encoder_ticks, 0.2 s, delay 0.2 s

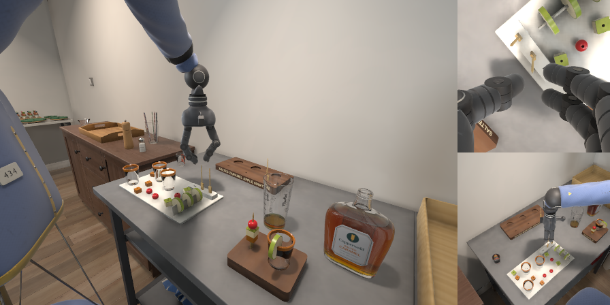R joints 135 20 -117 112 -65 34 8, 661 -13 152, 1 0 -100, -99 15 -1, 18, tips 0 -21 176, 15 19 178, -15 20 178. Torso joints 448. Base. Camera 529 -701 401, 31 90 -32, 95 -32 1
3579,2277,720,3322,1305,2438,2141,18,0,-21,176,15,19,178,-15,20,178,448,0,0,2048

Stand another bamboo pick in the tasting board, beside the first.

3547,2278,715,3335,1317,2400,2153,18,0,-21,176,15,19,178,-15,19,178,448,0,0,2048
